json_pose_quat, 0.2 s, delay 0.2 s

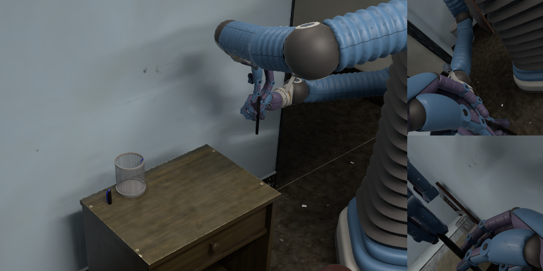R 589 -9 584, 9 100 1, 100 -9 0, 6, tips 15 32 144, 25 53 142, 6 53 142, -10 36 58. L 596 -3 651, -3 4 -100, 71 71 0, 16, tips 14 -27 144, 23 -58 142, 6 -58 142, -8 -32 71. Camera 627 1658 1560, 6 -84 -54, -100 -9 2
{"right": {"position": [0.589, -0.009, 0.584], "rotation": [0.480, -0.518, -0.477, -0.524], "gripper": 0.006, "thumb": [0.015, 0.032, 0.144], "index": [0.025, 0.053, 0.142], "middle": [0.006, 0.053, 0.142], "ring": [-0.010, 0.036, 0.058]}, "left": {"position": [0.596, -0.003, 0.651], "rotation": [0.020, -0.381, -0.924, -0.011], "gripper": 0.016, "thumb": [0.014, -0.027, 0.144], "index": [0.023, -0.058, 0.142], "middle": [0.006, -0.058, 0.142], "ring": [-0.008, -0.032, 0.071]}}

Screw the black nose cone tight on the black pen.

{"right": {"gripper": 0.000, "thumb": [0.017, 0.047, 0.143], "index": [0.022, 0.043, 0.138], "middle": [0.005, 0.045, 0.138]}, "left": {"position": [0.594, 0.000, 0.650], "rotation": [0.015, -0.145, -0.989, -0.011], "index": [0.023, -0.057, 0.142]}}
